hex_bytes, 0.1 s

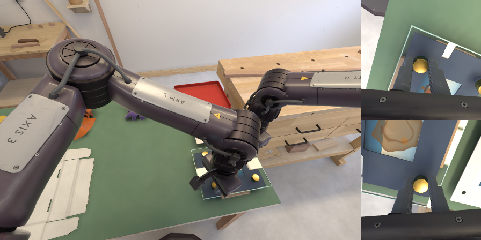R 227 541 321, 0 100 0, -52 0 86, 22. L 109 541 185, 0 100 0, -47 0 88, 22. Base. Head 2 50. Camera 601, 0 77 64, 100 0 0

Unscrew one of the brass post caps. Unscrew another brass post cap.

8008008008008007ECAA580680380081180A7EEAAA800800800800800
